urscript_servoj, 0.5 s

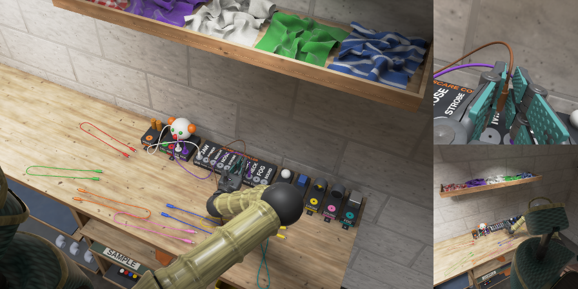R joints 100 36 32 101 -19 77 145, 903 -296 958, 99 -11 0, -11 -99 -1, 11. Torso joints 747. Camera -117 -545 2249, 63 22 -75, 33 -94 0
servoj([1.7438, 0.6249, 0.5641, 1.7649, -0.3325, 1.3434, 2.5241])
rq_move(229)
set_torso([0.747])

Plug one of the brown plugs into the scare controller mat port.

servoj([1.7202, 0.6221, 0.5632, 1.7608, -0.3450, 1.3595, 2.5296])
rq_move(255)
